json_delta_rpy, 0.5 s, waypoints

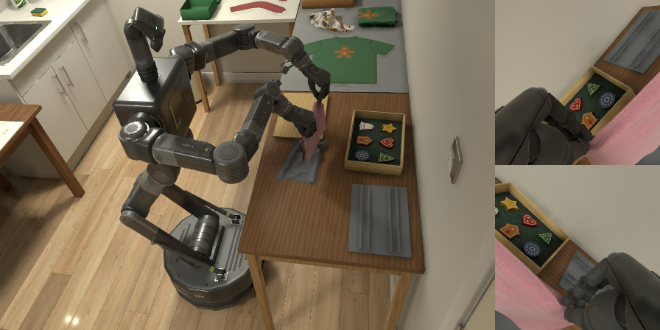R 515 35 232, 8 0 -100, 99 6 8, 0, tips 16 37 125, 26 48 125, 7 50 125, -10 43 56, -22 42 51. L 546 241 231, 8 -3 -100, -93 35 -8, 0, tips 15 -41 124, 24 -49 125, 6 -42 122, -10 -43 56, -22 -42 51. Base. Camera 664 -1050 1232, -24 66 -72, 97 20 -14

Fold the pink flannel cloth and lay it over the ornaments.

{"right": {"position": {"x": 0.7, "y": 7.1, "z": 0.5}, "rotation": {"roll": -0.1, "pitch": -0.2, "yaw": -0.1}, "thumb": {"thumb_x": 1.7, "thumb_y": 26.2, "thumb_z": -10.7}, "index": {"index_x": -5.4, "index_y": -10.6, "index_z": -4.5}, "middle": {"middle_x": -1.8, "middle_y": -9.4, "middle_z": -5.1}, "ring": {"ring_x": -0.5, "ring_y": -0.4, "ring_z": 0.2}, "little": {"little_x": 0.6, "little_y": -0.8, "little_z": 0.7}}, "left": {"position": {"x": 2.5, "y": 10.4, "z": 1.1}, "rotation": {"roll": -0.2, "pitch": -0.4, "yaw": -0.3}, "grip": 0.01, "thumb": {"thumb_x": 1.7, "thumb_y": -21.4, "thumb_z": -9.5}, "index": {"index_x": -4.5, "index_y": 11.7, "index_z": -4.9}, "middle": {"middle_x": -0.5, "middle_y": 4.9, "middle_z": -3.4}, "ring": {"ring_x": 0.1, "ring_y": 0.3, "ring_z": -0.1}, "little": {"little_x": 0.6, "little_y": 0.4, "little_z": 0.3}}}
